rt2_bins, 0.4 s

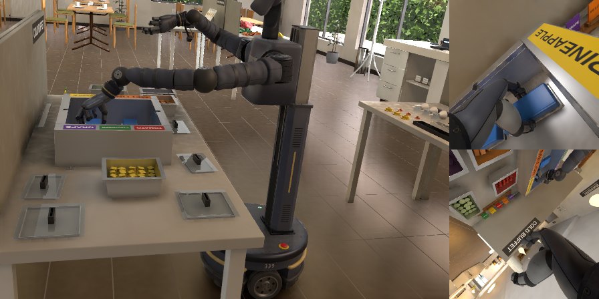R 549 -315 350, 88 -47 -9, 43 86 -28, 66, tips 15 6 124, 24 87 125, 6 87 125, -10 40 66, -22 39 60. L 777 201 23, -1 1 -100, -100 -4 0, 50, tips 15 -13 124, 24 -78 125, 6 -78 125, -11 -43 56, -22 -42 51. Base. Camera 700 1918 576, -24 -91 -34, -97 22 9

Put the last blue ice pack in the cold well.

0 127 122 90 226 190 86 80 128 128 128 128 128 128 128 128 128 128 128 128 128 128 128 128 128 128 128 128 128 161 128 128 128 128 128 128 128 128 128 128 128 128 128 128 128 128 128 128
